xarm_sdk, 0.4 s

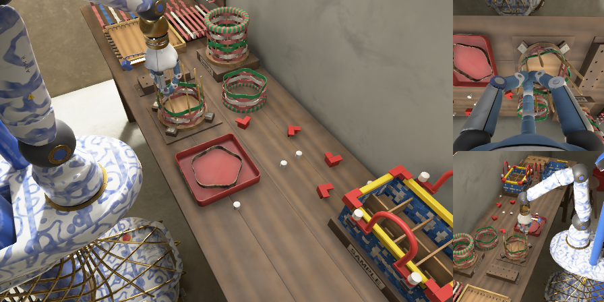R 380 119 168, 0 0 -100, 50 87 0, 0, tips 0 -8 147, 6 4 147, -7 3 147. Base. Camera 195 -593 757, 29 56 -77, 88 -48 -1
arm.set_servo_cartesian([379.6, 119.2, 168.5, -179.9, -0.1, 149.9])
arm.set_gripper_position(0)
arm.move_thumb(0.0, -7.6, 146.9)
arm.move_index(6.2, 3.8, 147.0)
arm.move_middle(-6.6, 3.2, 147.5)
base.move(0.0, 0.0, 0.0)

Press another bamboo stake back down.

arm.set_servo_cartesian([383.8, 113.1, 164.6, -180.0, -0.1, 149.9])
arm.move_thumb(0.0, -1.8, 143.0)
arm.move_index(-1.5, -1.8, 142.0)
arm.move_middle(1.9, -0.5, 142.3)
base.move(-0.2, 0.0, 0.0)
